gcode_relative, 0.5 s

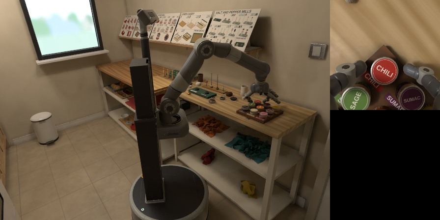R 675 120 44, 16 35 -92, 96 -26 7, 62, tips 0 -43 169, 30 124 158, 0 42 171, -30 125 157. Base. Camera 3 -1243 675, 2 91 -42, 100 -5 -8

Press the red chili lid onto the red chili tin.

G91 G1 X-0.2 Y-0.6 Z10.3 A0.0 B0.0 C-0.2 S62.0
